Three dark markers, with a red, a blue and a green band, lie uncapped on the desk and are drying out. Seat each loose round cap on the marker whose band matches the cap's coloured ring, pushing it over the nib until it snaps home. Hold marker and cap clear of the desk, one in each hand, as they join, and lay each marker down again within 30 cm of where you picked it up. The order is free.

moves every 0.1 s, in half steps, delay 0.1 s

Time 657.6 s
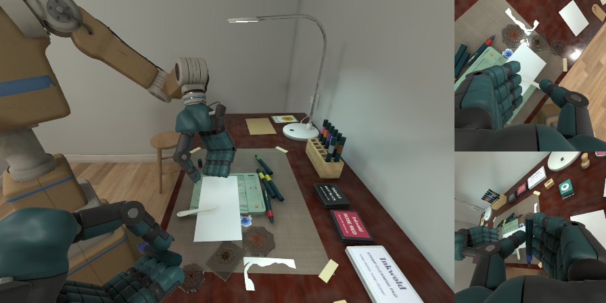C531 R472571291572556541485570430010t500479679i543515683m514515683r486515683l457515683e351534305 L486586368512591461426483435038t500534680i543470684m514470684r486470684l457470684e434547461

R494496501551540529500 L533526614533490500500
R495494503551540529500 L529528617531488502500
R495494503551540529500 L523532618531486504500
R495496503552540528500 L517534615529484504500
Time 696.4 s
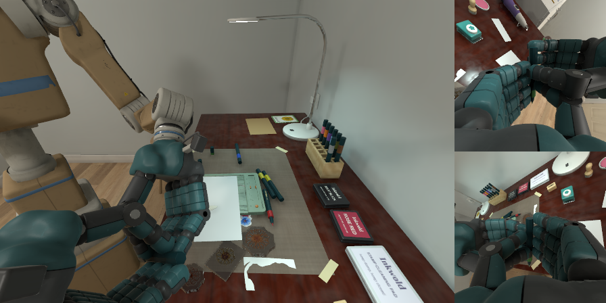C531 R473572291572556541501558418010t500480679i543516683m514516683r486516683l457516683e352533305 L471577301501558418431442458006t500521679i543490683m514490683r486490683l457490683e421564417

hold
Lt500490496i500504498m500504498r500505498l500504498
Lt500500501i500499500m500499500r500499500l500499500
Lt500501500
Lt500502500i500498500m500498500r500498500l500498500
Lt500502500i500498500m500498500r500498500l500498500
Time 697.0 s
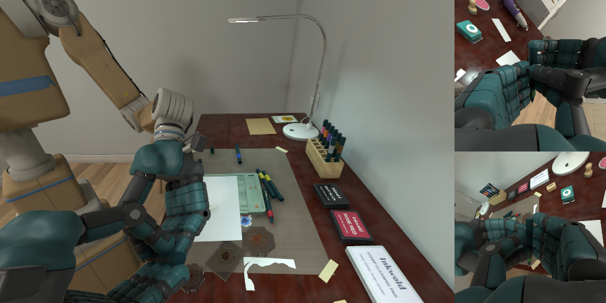C531 R473572291572557541501558418010t500480679i543516684m514516684r486516684l457516684e352533305 L471577301501558418431442458008t500523680i543489683m514489683r486489683l457489683e421564417

Lt500503500i500497500m500497500r500497500l500497500
Lt500510500i500487500m500487500r500487500l500487500
Lt500516500i500483500m500483500r500483500l500483500
Lt500513500
Lt500506500
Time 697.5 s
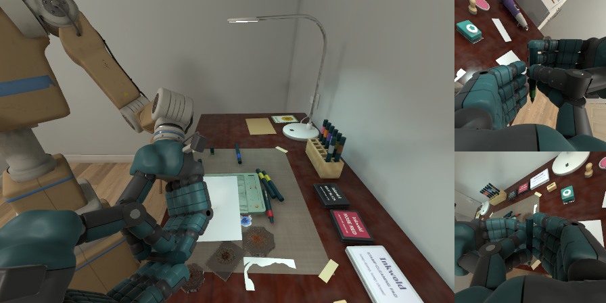C531 R473572291572556541501558418010t500479679i543516684m514516684r486516684l457516684e352533305 L471577301501558418431442458027t500531680i543477683m514477683r486477683l457477683e421564417

Lt500500501
Lt500497500
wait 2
L495492507t500498500
L494488513
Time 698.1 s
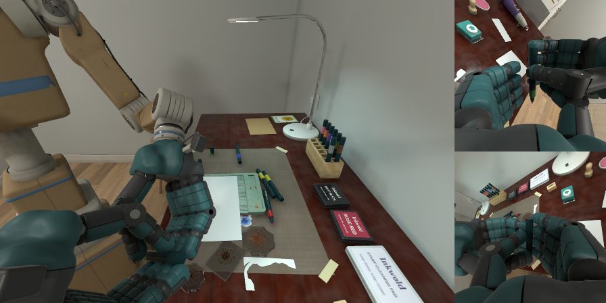C531 R473572291572557541501558418010t500479679i543516684m514516684r486516684l457516684e352533305 L471577301501558418431442458039t500535680i543470683m514470683r486470683l457470683e421564417

L495484527
L496478544
L496476562502500498500
L497482580505502495500
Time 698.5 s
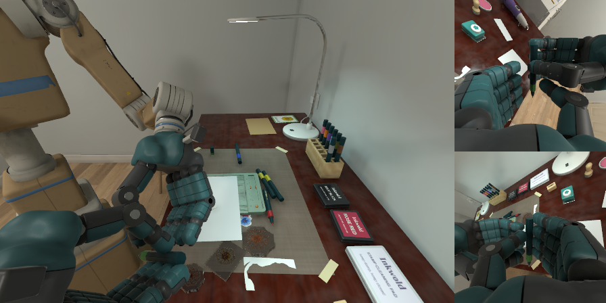C531 R473572291572556541501558418010t500479679i543516684m514516684r486516684l457516684e353533305 L471573309502558419431442457038t500534680i543470683m514470683r486470683l457470683e423564427

L499496596511504492500
L503510607516506491500
L508522613520506490500
L513528616524506487500
